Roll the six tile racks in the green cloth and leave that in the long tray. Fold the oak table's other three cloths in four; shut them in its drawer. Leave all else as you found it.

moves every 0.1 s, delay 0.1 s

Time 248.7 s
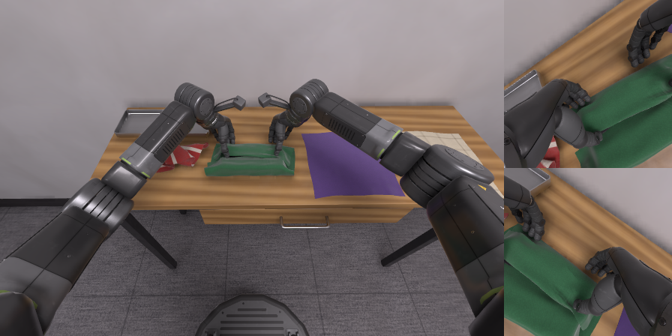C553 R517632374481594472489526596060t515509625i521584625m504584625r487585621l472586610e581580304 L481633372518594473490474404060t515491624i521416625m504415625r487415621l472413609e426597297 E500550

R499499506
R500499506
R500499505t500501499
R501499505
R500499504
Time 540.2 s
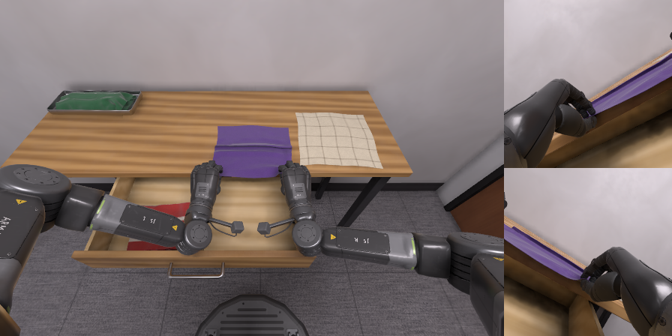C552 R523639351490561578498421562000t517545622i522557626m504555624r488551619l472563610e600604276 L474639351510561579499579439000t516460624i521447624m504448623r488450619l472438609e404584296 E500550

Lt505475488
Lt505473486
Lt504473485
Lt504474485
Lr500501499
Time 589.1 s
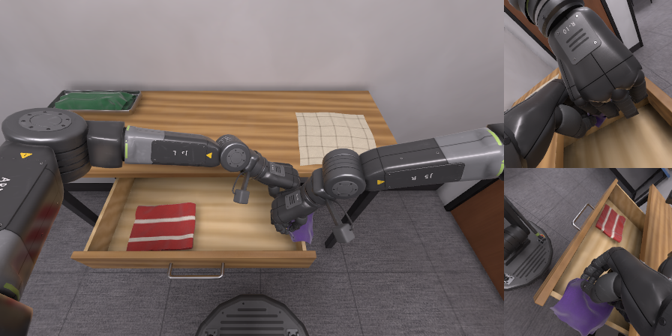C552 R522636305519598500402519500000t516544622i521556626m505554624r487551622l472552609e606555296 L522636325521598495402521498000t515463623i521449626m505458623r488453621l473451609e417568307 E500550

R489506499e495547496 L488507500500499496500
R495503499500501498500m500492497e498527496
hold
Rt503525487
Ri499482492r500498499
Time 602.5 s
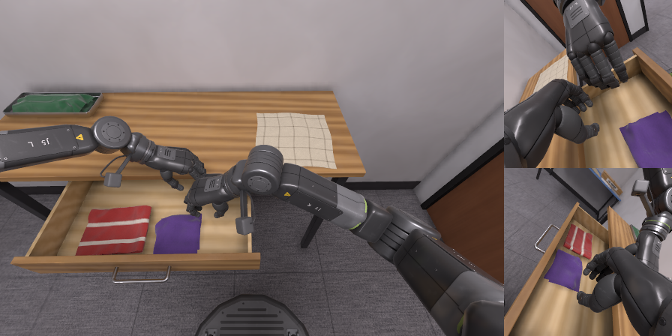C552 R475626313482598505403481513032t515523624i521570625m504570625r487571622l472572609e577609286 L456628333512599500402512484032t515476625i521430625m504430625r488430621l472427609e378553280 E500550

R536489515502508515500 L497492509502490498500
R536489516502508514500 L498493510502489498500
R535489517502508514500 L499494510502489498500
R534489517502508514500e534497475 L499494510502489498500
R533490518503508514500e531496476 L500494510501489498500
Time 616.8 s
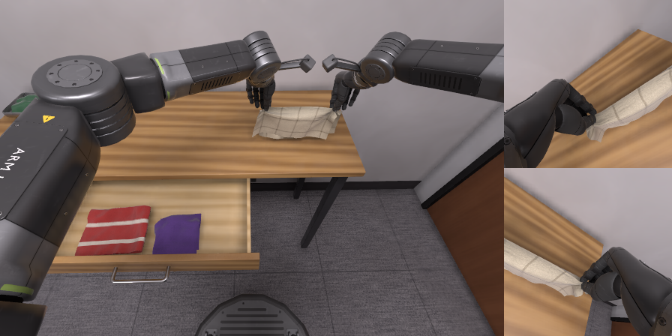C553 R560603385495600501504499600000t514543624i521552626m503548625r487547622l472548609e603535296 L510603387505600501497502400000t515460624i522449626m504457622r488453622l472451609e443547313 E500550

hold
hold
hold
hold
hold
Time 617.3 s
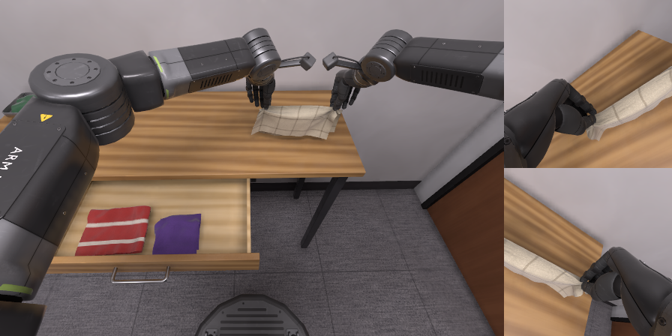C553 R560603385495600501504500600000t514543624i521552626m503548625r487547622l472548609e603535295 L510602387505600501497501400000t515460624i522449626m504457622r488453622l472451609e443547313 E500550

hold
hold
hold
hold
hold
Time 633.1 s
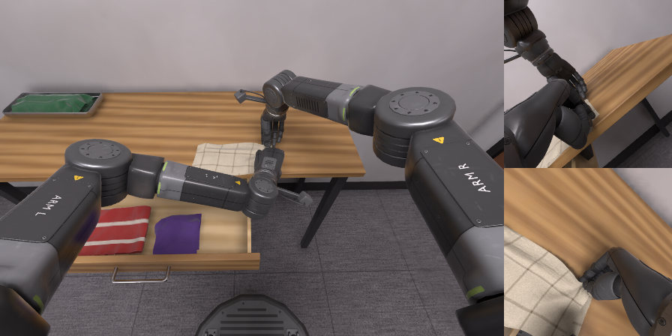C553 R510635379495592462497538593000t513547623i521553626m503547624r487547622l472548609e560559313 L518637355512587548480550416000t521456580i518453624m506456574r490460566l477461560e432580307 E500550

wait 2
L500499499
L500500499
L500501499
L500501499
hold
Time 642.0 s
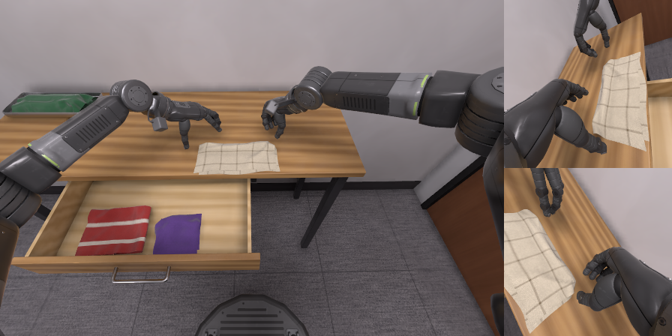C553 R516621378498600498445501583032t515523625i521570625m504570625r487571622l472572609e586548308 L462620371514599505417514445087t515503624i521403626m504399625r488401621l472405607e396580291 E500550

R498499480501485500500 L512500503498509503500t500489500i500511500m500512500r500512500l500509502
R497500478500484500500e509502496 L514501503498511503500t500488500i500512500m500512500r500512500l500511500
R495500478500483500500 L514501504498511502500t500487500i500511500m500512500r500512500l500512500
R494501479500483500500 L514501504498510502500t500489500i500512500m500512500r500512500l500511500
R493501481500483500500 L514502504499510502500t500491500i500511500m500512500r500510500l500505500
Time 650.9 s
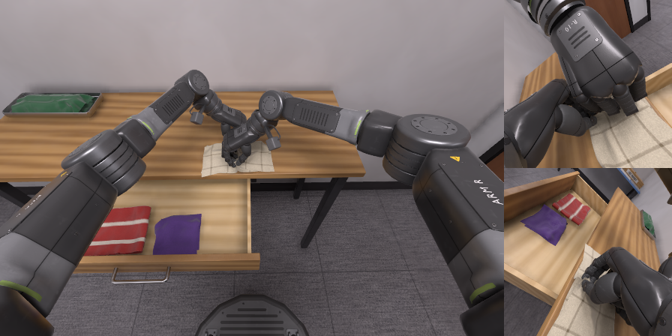C553 R488633356499600500400499494000t515545621i519558625m504556625r487552623l472553609e569569310 L486633376501600495400501494000t516463625i521449626m504451625r488453622l472451610e436577309 E500550

R500477498 L500477498
R500476498 L500476498
R500475498e502485502 L500475498
R501475497 L501475497
R501475497 L502475497
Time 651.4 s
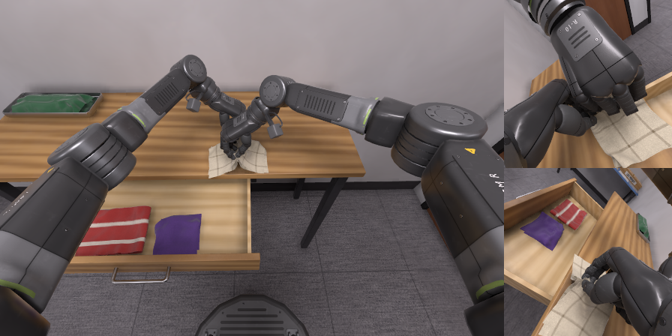C553 R488622356499600500400499494000t515545621i519558625m504556625r487552623l472553609e572561311 L486622376501600495400501494000t516463624i521449626m504451625r488453622l472451610e432573309 E500550

R502476496 L502475496
R502475495500501500500 L502475495499501500500
R503474494 L503474494
R503474494 L504474494500501500500
R503478494500501500500 L503478494
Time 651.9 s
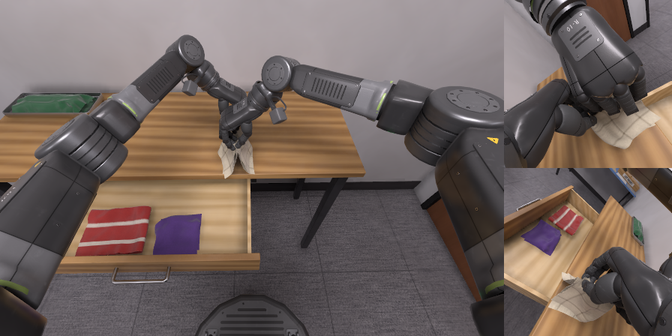C553 R489610354499600500400499495000t515545621i519558625m504556625r487552623l472553609e575556311 L487610374501600494400501495000t516463624i521449626m504451625r488453622l472451610e430569310 E500550

R502483495e503488500 L502484495
R501490497 L501490497
hold
hold
hold
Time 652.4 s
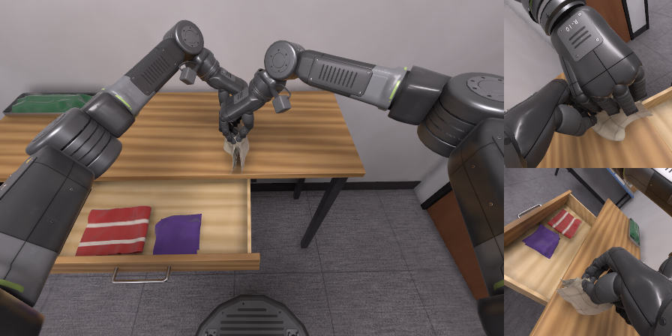C552 R490604353499600500400499495000t515545621i519558625m504556625r487552623l472553609e576552311 L488604373501600495400501495000t516463624i521449626m504451625r488453622l472451610e429567310 E500550

hold
hold
R500499498
hold
R500499498
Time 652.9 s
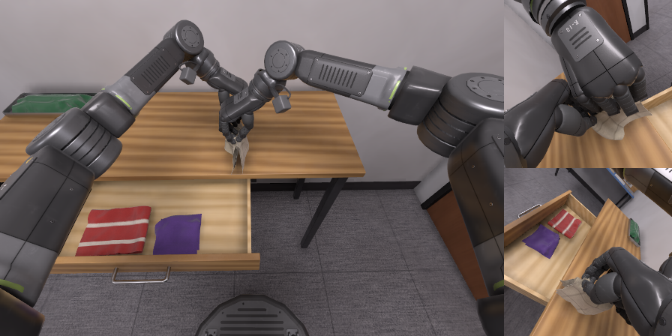C553 R490604353499600500400499495000t515545621i519558625m504556625r487552623l472553609e576552311 L488604373501600494400501495000t516463624i521449626m504451625r488453622l472451610e429567310 E500550

hold
hold
hold
hold
hold
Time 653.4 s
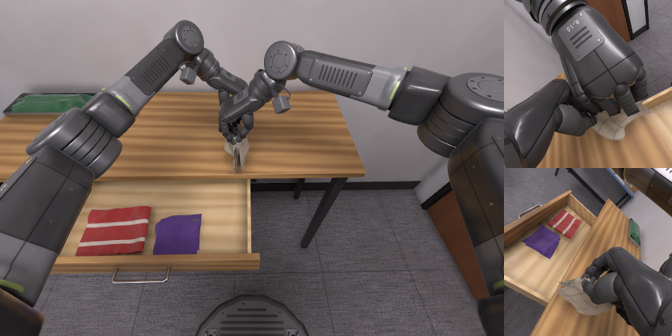C553 R490605353499600500400499495000t515545621i519558625m504556625r487552623l472553609e576552311 L488604373501600494400501495000t516463624i521449626m504451625r488453622l472451610e429567310 E500550

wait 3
R503498493 L503498493500501500500e496498500
R506497486 L507497486
R511495477500501500500 L511495476
R513494471 L515495470
R515495467499501500500 L516496467500501500500
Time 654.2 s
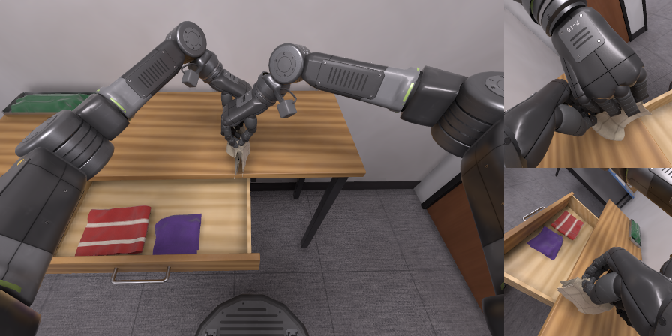C553 R493603346499600500400499496000t515545621i519558625m504556625r487552623l472553609e583551308 L492603366501600495400501496000t516463624i521449626m504451625r488453622l472451610e424569309 E500550

R515497467499501500500e526493489 L516497466
R516498467 L516499467500501500500
R516500466500501500500 L516500466
R517501463 L518502464500501500500
R517503462 L518503462
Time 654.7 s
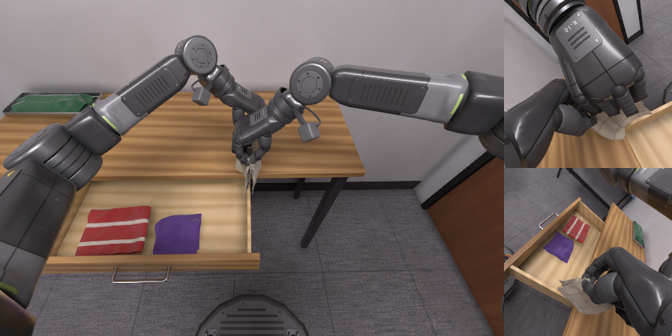C553 R501603330499600500400499498000t515545621i519558625m504556625r487552622l472553609e596548303 L500603350501600495400501498000t516463624i521449626m504451625r488453622l472451610e418573306 E500550

R518504462e525497484 L518504462
R516506464499501500500e521496485 L517505464
R514507468 L514507468500501500500
R511508472 L511508472
R507512477 L506512478
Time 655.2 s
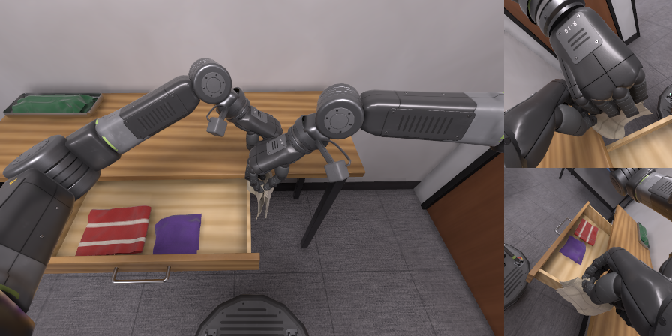C552 R508606314499600500400499499000t515545621i519558625m504556625r487552622l472553609e606548296 L507607334500600495400500499000t516463624i521449626m504451625r488453622l472451610e416577305 E500550

R503515482500500499500 L503514483e494507496
R501520486500500498500 L500520486500500499500
R500524488 L500524488500500498500
R499525490500500498500 L500525490500500497500
R499523493500500497500 L499524493500500497500
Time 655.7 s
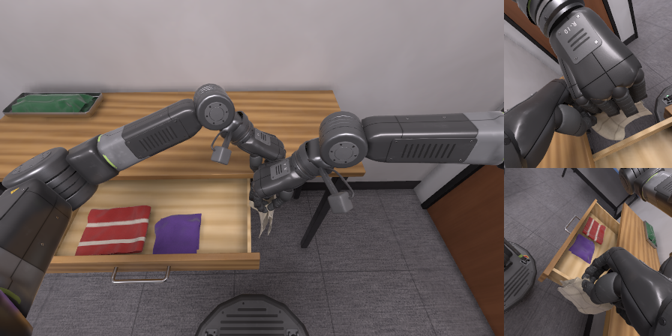C552 R509616307501600499400501499000t515545621i519558625m504556625r487552622l472553609e607552295 L508616328502600495400502499000t516463624i521449626m504451625r488453622l472451610e414583301 E500550

R496519496500500497500e491504507 L496519496500500497500
R493514498500500497500 L492515498500500497500
R487511499501500496500 L487511499500500496500
R483509499500500495500 L483509499500500495500
R481509499500500495500 L481508500500499495500
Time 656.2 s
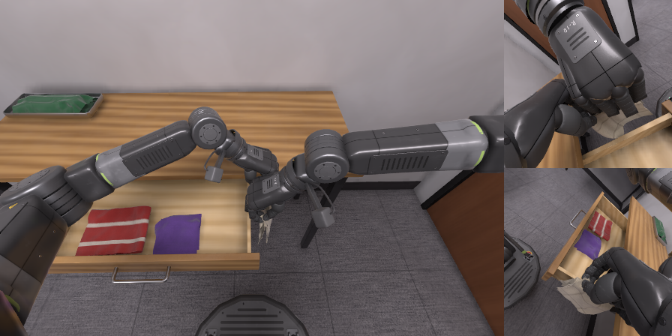C552 R505624307507600499400507499000t515545621i519558625m504556625r487552622l472553609e600554300 L504624327508600495400508499000t516463624i521449626m504451625r488453622l472451610e408588296 E500550

R481508499500500496500 L481509500500499496500
R482509499501500496500 L482509499500500496500
R482509499501500496500 L482509499500500496500
R482509499500500496500 L482509499500500496500
R482508498500500496500 L482509499501500496500
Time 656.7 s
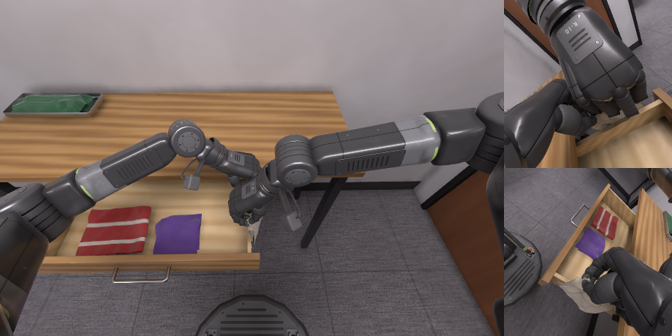C552 R497629307515599500401515498000t515545621i519558625m504556625r487552622l472553609e588556307 L496629327515599495401515498000t516463624i521449626m504451625r488453622l472451610e401591289 E500550

R485507499500500496500 L485507499501500496500
R488505499 L488505499500500497500
L493503499
R498500499501500500500
hold
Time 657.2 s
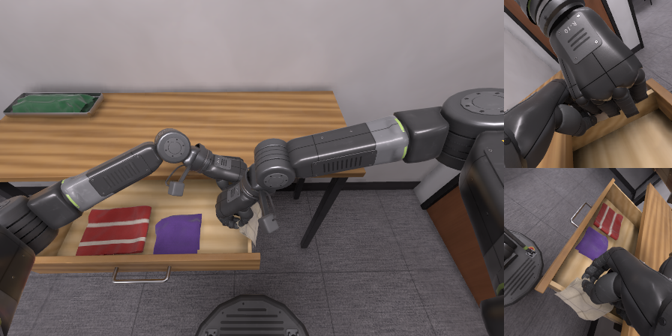C552 R492631307518598500402518498000t515546621i519558625m504556625r487552622l472553609e582557309 L491631327520598495402520498000t516463624i521449626m504451625r488453622l472451610e397593285 E500550

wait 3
L501499500
hold
R501499500 L501499500
L501499500
hold
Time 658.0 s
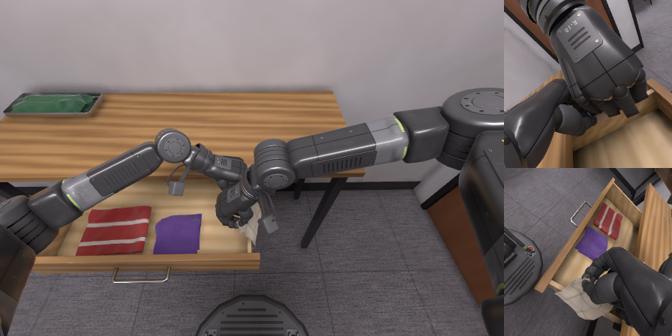C552 R492631307518598500402518498000t515546621i519558625m504556625r487552622l472553609e582557309 L491631327520598495402519498000t516463624i521449626m504451625r488453622l472451610e397593285 E500550

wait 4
R498502499500500499500 L497502499500500499500
R494505498e488498504 L494505499
R489509498500500498500e484503505 L489510499500499498500
R486512498501500497500e479505506 L486512499501499497500
R484514498501500497500 L483514499501499496500
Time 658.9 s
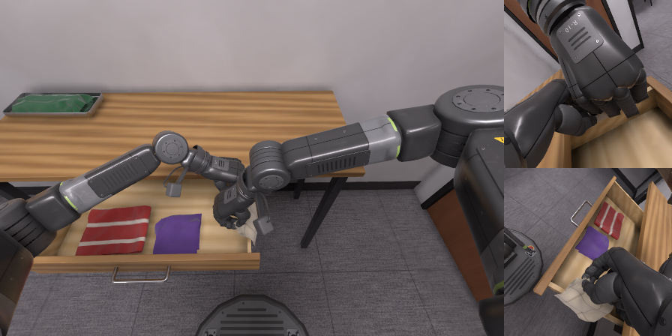C552 R490634307520598500402520499000t515546621i519558625m504556625r487552622l472553609e576557311 L489634327522598495402521497000t516463624i521449626m504451625r488453622l472451610e395594282 E500550

R484515499501500497500 L484515499500500496500
R485514499500500497500 L485514499500500496500
R486515499500500496500 L486515499500500497500
R487516499500500496500 L486516499500500497500
R487516499501500497500 L486516499500500496500
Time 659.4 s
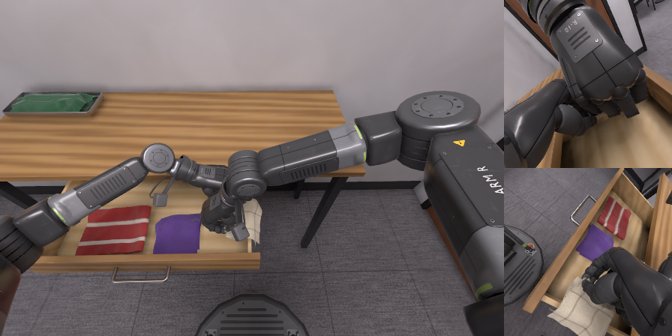C553 R482641307526596500404526498000t515546621i519558625m504556625r487552622l472553609e565562313 L481641327528596496404528497000t516463624i521449626m504451625r488453622l472451610e392597275 E500550

R487517499501500497500 L486517499500500496500e496504489
R487516499500500496500 L487517499501500496500
R487516499500500496500 L488516499501500497500
R487516499500500497500 L488516499500499497500
R487515499501500497500 L487515499500499497500
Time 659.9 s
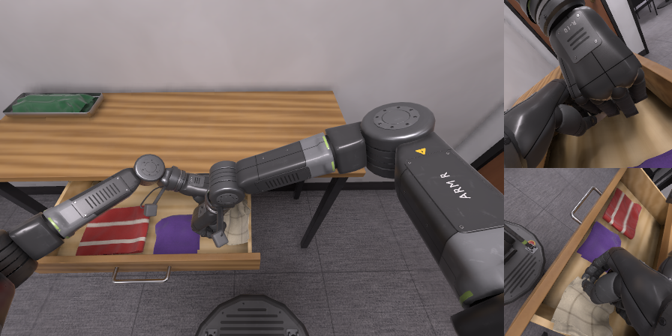C552 R476650307532595500405532498000t515546621i519558625m504556625r487552622l472553609e554567312 L475650327534594496406534497000t516463624i521449626m504451625r488453622l472451610e391600270 E500550

R487514499501500497500 L487515500500500497500
R487514499e481514496 L487514500500500497500
R487513499500500498500e484522493 L487514499500500497500
R487512499500500498500e486525492 L487512499
R487510499500500498500e486524491 L487510499500500498500
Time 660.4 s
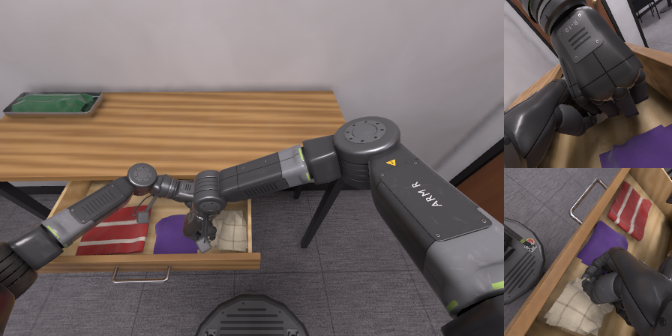C552 R470656307536593501407536499000t515546621i519558625m504556625r487552622l472553609e548573311 L469656327538592496408538496000t516462624i521449626m504451625r488453622l472451610e391602267 E500550

R487509499501500498500e485520491 L487509499500500498500
R487507499e485515492 L488507499
R489505499500500499500e487513493 L490505499501500499500
R492503499500500499500e491511494 L492503499
L496501500
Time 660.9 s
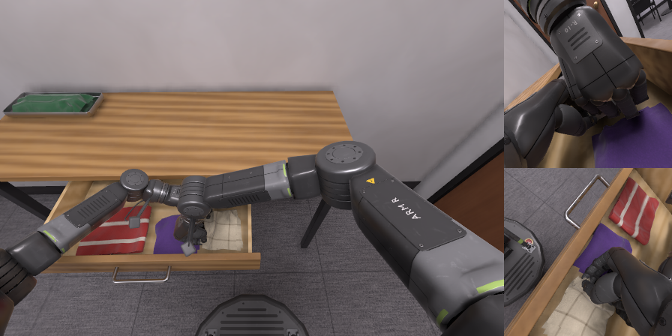C552 R464661306540592500408540498000t515546621i519558625m504556625r487552622l472553609e540583306 L463661327541591497409541496000t516462624i521449626m504451625r488453622l472451610e390604265 E500550

L499499500500500500500
hold
hold
Rt503516492i501485494m501493497r500501499l500502500 Lt502472487i498517492m500505497r499498500l500498500
Rt501502499i501495498m500501499r500508500l500508501 Lt501488494i499503498m500495499r499491501l499490501
Rt500485503i501507500m500510500r501511500l499512501 Lt500506499i500487499m500484500r499479502l498482501
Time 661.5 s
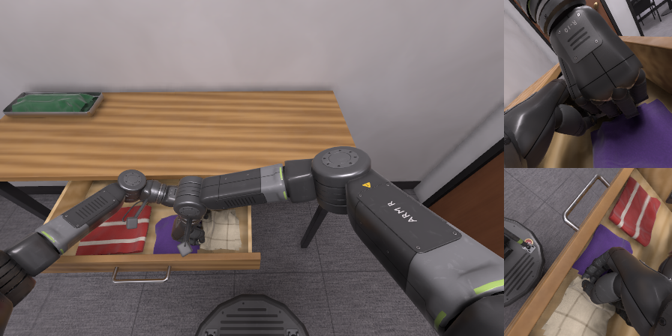C552 R463661306540592501408540498000t516546621i521558625m504556625r487553622l472554609e540583306 L462661327542591496409541496000t516462624i521449626m504450625r487452622l472450610e390604265 E500550

Rt499479504i500511500m500513500r501513500l500513500 Lt500514500i501483499m501486500r500485500l500483500
Rt499479504i500512501m500511501r500509499 Lt499518502i500482500m500485501r501492499
Rt500490501i500506500r500507499l501508499 Lt499510501i500491500m500492501r501494499l501493499
Rt500497500r500504500 Li500498500l501496499
Lt500499500
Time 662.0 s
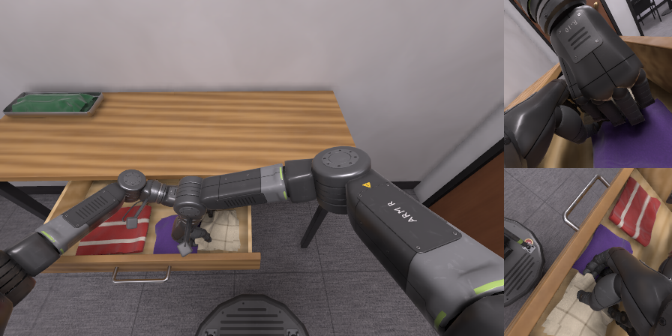C552 R463661306540592501408540498030t515524625i521569625m504569625r488568621l472569609e540583306 L462661327542591497409541496031t515476624i521430625m504431625r487434622l472431610e390603265 E500550

hold
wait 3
R500499499
Re500505498 L500498500m500501500
R498498499500500501500 L498498500500500501500
R496497500500500502500e500509495 L496497500499500502500
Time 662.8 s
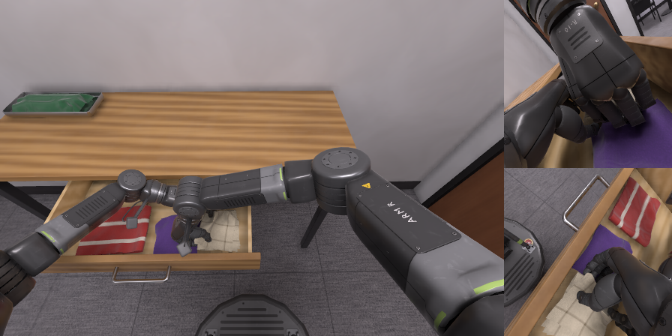C552 R463661306540592501408540498031t515524624i521569625m504570625r488570622l473572609e540584306 L462661327542591496409541496030t515475624i521431625m504431625r488430622l472429609e390603265 E500550

R492496500500500503500e499511494 L493496499499501503500
R489497500500500504500e497516491 L489496499500501503500
R486497499500500505500e496517491 L485497499500500505500
R484495499500500506500e496517490 L484495500500500506500
R485489499500500508500e500513493 L485489500500500508500
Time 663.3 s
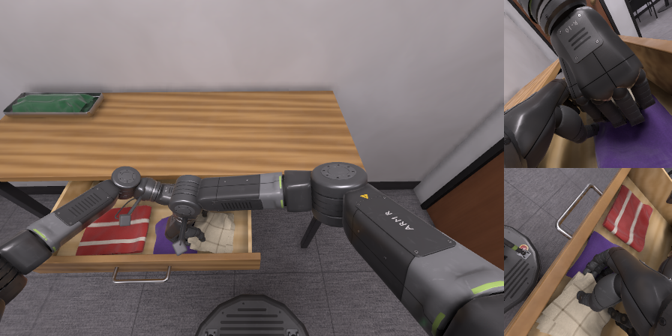C552 R456660307533594500406533498031t515524624i521569625m504570625r488570622l473572609e539591302 L456660327535593495406535496030t515475624i521431625m504431625r488430622l472429609e387600265 E500550

R487479501500500510500 L487479502500501510500
R491470502500500512500 L491469503500501511500
R496464501500500512500 L496463504500501512500
R502459501500500511500e520486511 L501459503500501511500
R504454500500500510500e520482512 L504454503500500510500
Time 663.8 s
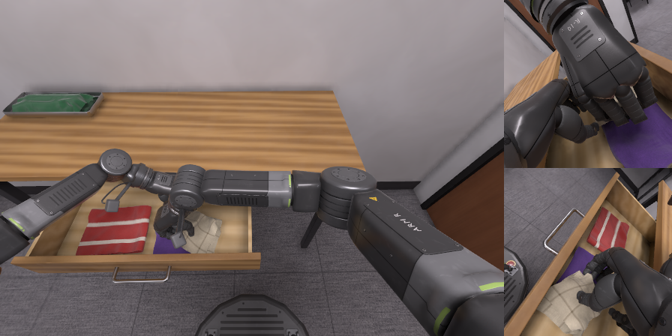C552 R452647307516599500401516498031t515524624i521569625m504570626r488570622l473572609e546591303 L451647328518598495402518498030t515475624i521431625m504431625r488430622l472429609e382591268 E500550

R505455500500500509500 L505454502500500509500
R505462499500500507500 L505461500499500507500
R504473500500500504500 L504473499499500505500
R502486499 L503486500500500502500
hold
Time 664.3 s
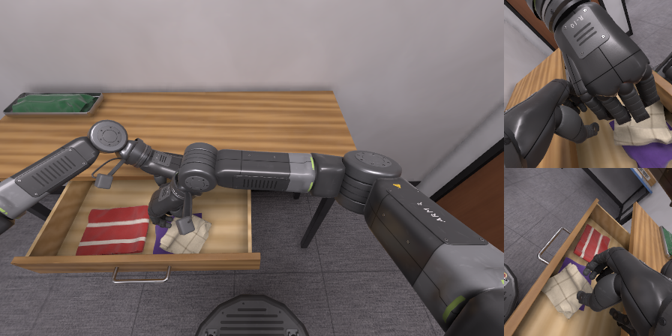C552 R453631308506600500400506498031t515524624i521569625m504570626r488570622l473572609e552585307 L452631329508600495400508497030t515475624i521431625m504431625r488430622l472429609e380584272 E500550

hold
hold
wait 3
L502498499
hold
hold
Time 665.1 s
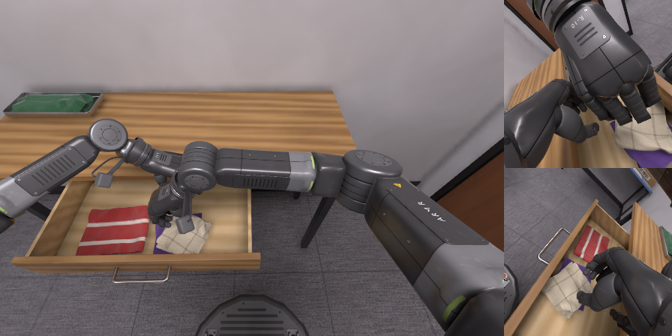C552 R453631308507600500400507498031t515524624i521569625m504570626r488570622l473572609e552585307 L452631329508600495400508497030t515475624i521431625m504431625r488430622l472429609e381584272 E500550

L501499499
hold
B499500500
B491500500
B476500500
B460500500
B449500500
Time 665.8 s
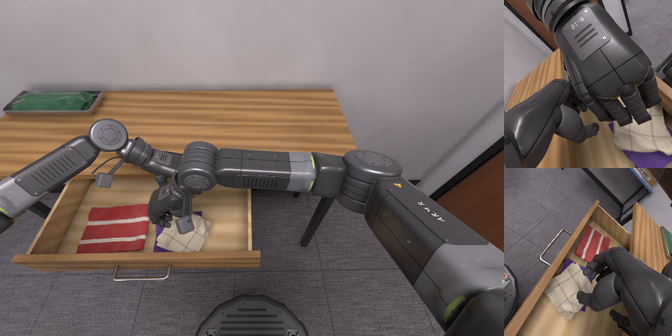C553 R453632306506600499400506498031t515524624i521569625m504570626r488570622l473572609e552585301 L453632328508599494400508497030t515475624i521431625m504431625r488430622l472429609e380584266 E500550

B444500500
B446500500
B456500500
B471500500
hold
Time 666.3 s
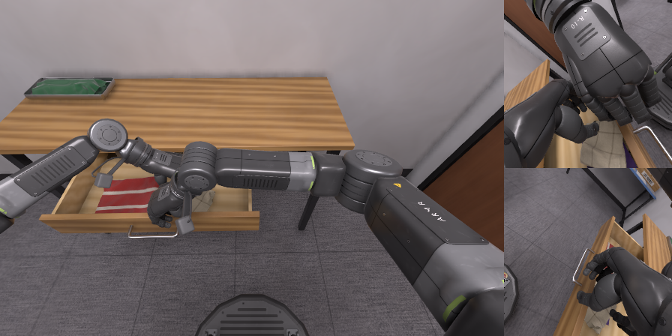C552 R453631309507600501400507498031t515524624i521569625m504570626r488570622l473572609e552585308 L453630330508600496400508498030t515475624i521431625m504431625r488430622l472429609e381584273 E500550

hold
hold
hold
hold
hold
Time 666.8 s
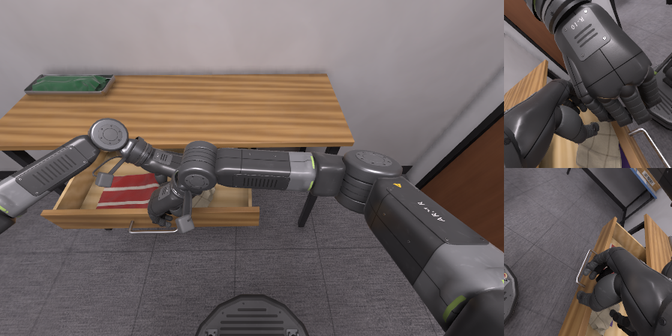C553 R453631307506600500400506498031t515524624i521569625m504570626r488570622l473572609e552585305 L453631329508600495400508497030t515475624i521431625m504431625r488430622l472429609e381584271 E500550

hold
hold
hold
hold
hold
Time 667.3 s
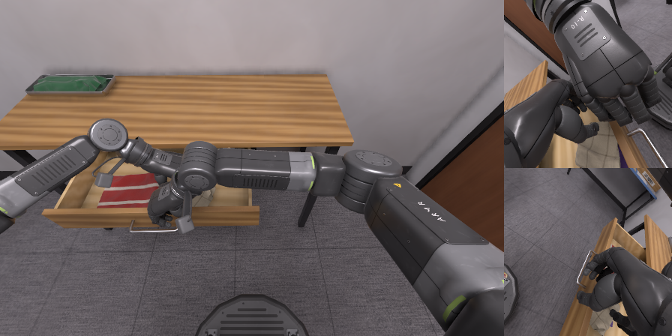C552 R453631307506600500400507498031t515524624i521569625m504570626r488570622l473572609e552585306 L453631329508600495400508497030t515475624i521431625m504431625r488430622l472429609e381584272 E500550

R509497499500503502500 L494496498500497499500t500503500i500497500m500497500r500497500l500497500
R519495500500506503500 L485494498501493498500t500505500i500495500m500495500r500495500l500495500
R532493501501510506500 L474491498501488497500m500495500l500495500
R539491501501512507500 L468490497501485496500
R542491502501513508500 L466490496502483495500
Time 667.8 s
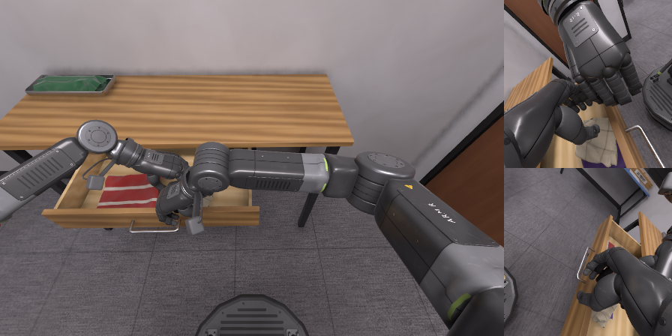C552 R461630308501600501400501507031t515524624i521569625m504570626r488570622l473572609e565587305 L446629329512599497401511487039t515480624i521426625m504426625r488425622l472424609e375581264 E500550

R541490503501513507500 L468491495502483495500
R540492502501513506500 L472493495502484495500
R538493503501513505500 L477495495502484495500
R536495503500512505500 L483497494503484496500
R534495504500512504500 L487498493503483496500
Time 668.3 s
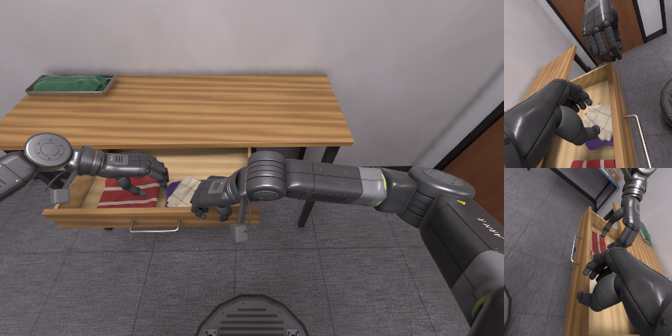C552 R479626310491600503405490529031t515524624i521569625m504570626r488570622l473572609e587591297 L432626328520598504410520461040t515480624i521426625m504426625r488425622l472423609e367572249 E500550

R532496504501511503500 L490500492503483496500
R530496504501511503500 L491501491504483496500
R529497505501510503500 L491502490504483497500
R528497505501510503500 L492503489504482497500
R528497505502510502500e524496483 L493504488504482496500
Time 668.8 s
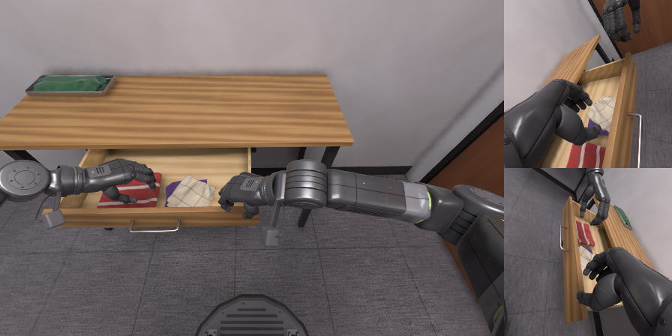C552 R492624312486599506412485544031t515524624i521569625m504570626r488570622l473572609e598591290 L427626325523596515424527441040t515480624i521426625m504425625r488425622l472423609e363562240 E500550

R527497505502511502500 L494504488505482496500
R526497506502511502500 L494505488505482497500
R525498506501510502500 L495505487506483497500
R526498506501510502500 L496505487506483497500
R526497507502510502500 L497505487507484497500
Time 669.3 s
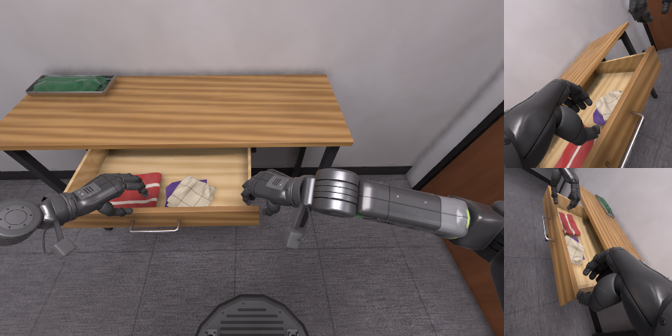C552 R505623315484598512422480559031t515524624i521569625m504570626r488570622l473572609e610590280 L424629319522593531448538423040t515480624i521426625m504425625r488425622l472423609e362549234 E500550

R526497507502511502500 L498506487507485497500
R526497507502511501500 L499507487507486497500
R526497507502511501500 L500507487508486497500
R527497508502512501500 L501508487510487497500
R529497509502513502500 L503510486512487497500
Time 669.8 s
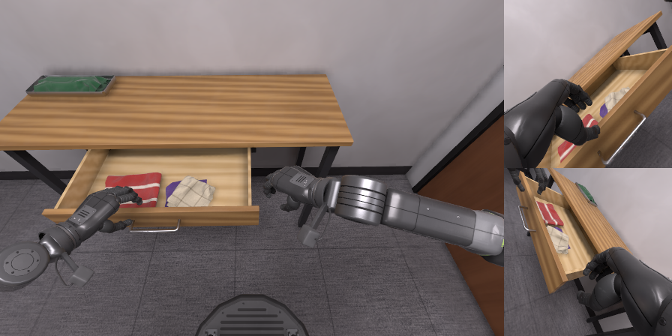C552 R518622319484597518435476572031t515524624i521569625m504570626r488570622l473572609e618588271 L422632313517587547471550418040t515480624i521426625m504425625r488425622l472423609e362551234 E500550

R530496510502514502500 L505513485513486497500
R530496510502514502500 L507515484514486498500
R529496510502514502500 L508517484514486498500
R528497510502514501500e511491486 L508518486514487498500e510552492
R526497510502513501500 L508519489514489498500
